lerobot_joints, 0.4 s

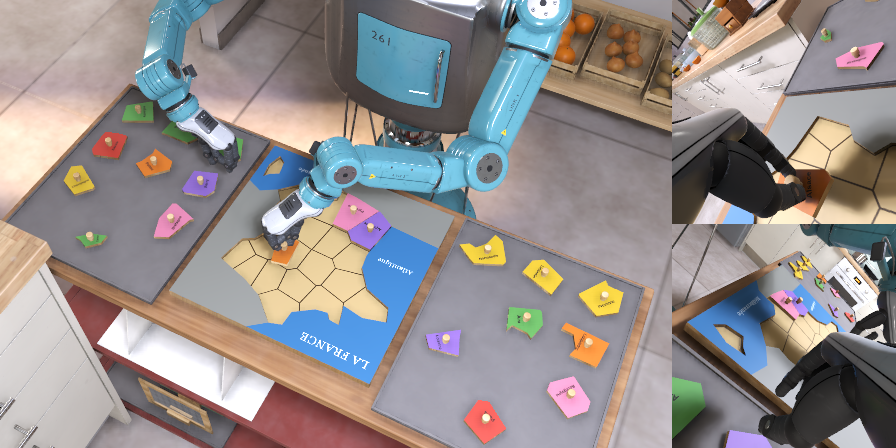R joints 43 55 -35 102 93 -77 -58, 451 -254 76, 3 1 -100, 6 100 1, 14, tips 15 27 124, 15 67 126, 7 44 74. L joints 56 2 -46 82 26 -76 15, 570 -42 84, 1 -2 -100, -82 58 -2, 2, tips 15 -34 124, 16 -58 126, 7 -44 63. Torso joints 264. Base. Camera 1258 395 1281, -52 -25 -81, -45 90 1
{"right_j1.pos": 42.8, "right_j2.pos": 54.6, "right_j3.pos": -35.0, "right_j4.pos": 101.9, "right_j5.pos": 92.8, "right_j6.pos": -77.1, "right_j7.pos": -58.2, "right_grip.pos": 14, "right_thumb_x.pos": 15.1, "right_thumb_y.pos": 26.5, "right_thumb_z.pos": 124.4, "right_index_x.pos": 15.4, "right_index_y.pos": 67.0, "right_index_z.pos": 125.7, "right_middle_x.pos": 6.6, "right_middle_y.pos": 43.6, "right_middle_z.pos": 74.1, "left_j1.pos": 56.0, "left_j2.pos": 1.7, "left_j3.pos": -46.5, "left_j4.pos": 82.3, "left_j5.pos": 26.5, "left_j6.pos": -76.1, "left_j7.pos": 15.0, "left_grip.pos": 2, "left_thumb_x.pos": 15.2, "left_thumb_y.pos": -34.3, "left_thumb_z.pos": 124.4, "left_index_x.pos": 15.7, "left_index_y.pos": -57.8, "left_index_z.pos": 125.9, "left_middle_x.pos": 6.9, "left_middle_y.pos": -44.0, "left_middle_z.pos": 63.2, "t1.pos": 264.3, "forward.pos": 0.0, "left.pos": 0.0, "turn_left.pos": 0.0}

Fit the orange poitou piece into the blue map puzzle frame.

{"right_j1.pos": 57.9, "right_j2.pos": 49.9, "right_j3.pos": -40.5, "right_j4.pos": 70.8, "right_j5.pos": 97.4, "right_j6.pos": -104.8, "right_j7.pos": -102.5, "right_grip.pos": 14, "right_thumb_x.pos": 15.3, "right_thumb_y.pos": 26.6, "right_thumb_z.pos": 124.4, "right_index_x.pos": 15.4, "right_index_y.pos": 67.2, "right_index_z.pos": 125.7, "right_middle_x.pos": 6.6, "right_middle_y.pos": 43.6, "right_middle_z.pos": 74.1, "left_j1.pos": 70.4, "left_j2.pos": -8.8, "left_j3.pos": -56.5, "left_j4.pos": 48.1, "left_j5.pos": 55.9, "left_j6.pos": -56.9, "left_j7.pos": -18.3, "left_grip.pos": 0, "left_thumb_x.pos": 16.0, "left_thumb_y.pos": -42.3, "left_thumb_z.pos": 122.3, "left_index_x.pos": 16.8, "left_index_y.pos": -49.8, "left_index_z.pos": 123.5, "left_middle_x.pos": 6.8, "left_middle_y.pos": -44.0, "left_middle_z.pos": 63.1, "t1.pos": 263.1, "forward.pos": 0.0, "left.pos": 0.0, "turn_left.pos": 0.0}
